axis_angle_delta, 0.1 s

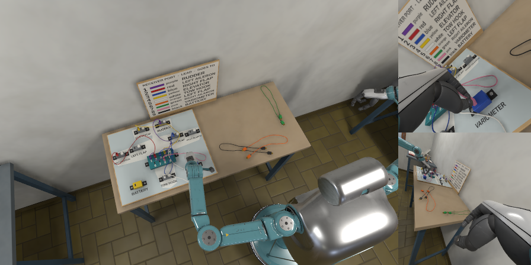R 463 -395 242, -3 31 -95, 76 63 18, 14, tips 15 26 124, 16 67 125, 6 43 74. L 521 485 72, 1 0 -100, -100 1 -1, 0, tips 15 -37 124, 16 -53 125, 7 -43 71. Base. Camera 98 573 1356, 41 -13 -90, -34 -94 -2

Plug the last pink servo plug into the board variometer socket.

right position: 0.1 0.2 0.0; rotation: -0.79 0.61 0.00 0.1; gripper: 1.4; thumb: 0.0 0.0 0.0; index: 0.0 0.0 0.0; middle: 0.0 0.0 0.0
left position: -0.5 0.1 -1.6; thumb: 0.0 -0.2 -0.1; index: 0.0 -0.1 0.1; middle: 0.0 0.0 0.0
base: 0.0 0.0 0.0
